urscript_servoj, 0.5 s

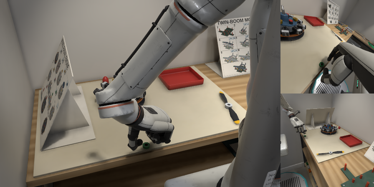R joints -55 5 138 -62 73 135, 365 173 50, 15 2 -99, 35 -94 3, 20, tips 24 38 154, 24 95 157, 9 62 105, -14 57 94, -30 55 84. Torso joints 508. Base. Camera -248 370 628, 82 -24 -52, -29 -96 -2
servoj([-0.9553, 0.0911, 2.4111, -1.0764, 1.2806, 2.3555])
rq_move(218)
set_thumb([0.024, 0.038, 0.154])
set_index([0.024, 0.095, 0.157])
set_middle([0.009, 0.062, 0.105])
set_ring([-0.014, 0.057, 0.094])
set_little([-0.030, 0.055, 0.084])
set_torso([0.508])
set_base([0.000, 0.000, 0.0000])

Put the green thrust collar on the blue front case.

servoj([-0.9020, 0.1967, 2.3949, -1.1053, 1.1751, 2.4334])
set_middle([0.009, 0.062, 0.106])
set_little([-0.030, 0.055, 0.085])
set_base([0.000, 0.000, 0.0003])
